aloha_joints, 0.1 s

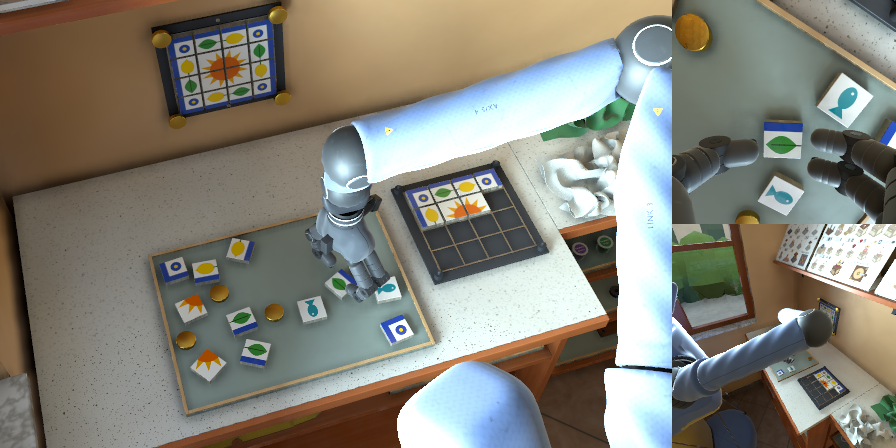R joints 118 24 -118 115 -65 16 -28, 672 -56 44, 0 0 -100, -90 -44 0, 46, tips 0 -35 159, 15 34 161, -15 34 161. Torso joints 551. Base. Camera -117 233 1358, 55 -19 -81, -31 -95 1
[2.052, 0.421, -2.063, 2.012, -1.139, 0.273, -0.485, 0.30, 0.000, -0.035, 0.159, 0.015, 0.034, 0.161, -0.015, 0.034, 0.161, 0.551, 0.000, 0.000, 0.000]

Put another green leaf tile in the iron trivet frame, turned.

[2.039, 0.422, -2.064, 2.014, -1.129, 0.255, -0.490, 0.30, 0.000, -0.035, 0.159, 0.015, 0.034, 0.161, -0.015, 0.034, 0.161, 0.551, 0.000, 0.000, 0.000]
